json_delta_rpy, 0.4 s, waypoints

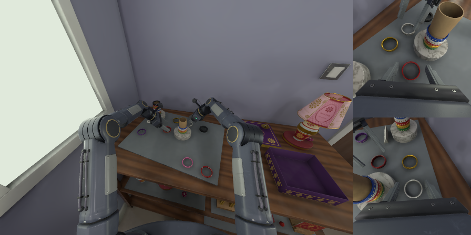R 723 -62 52, 27 58 -77, 90 -43 0, 66. L 657 92 51, 17 -62 -76, -97 -26 0, 72. Base. Camera 61 3 598, 78 3 -62, 3 -100 0

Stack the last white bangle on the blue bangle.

{"right": {"position": {"x": 3.4, "y": -0.3, "z": -26.6}, "rotation": {"roll": 0.1, "pitch": -0.3, "yaw": -0.3}}, "left": {"position": {"x": 0.1, "y": 0.0, "z": -0.1}}}
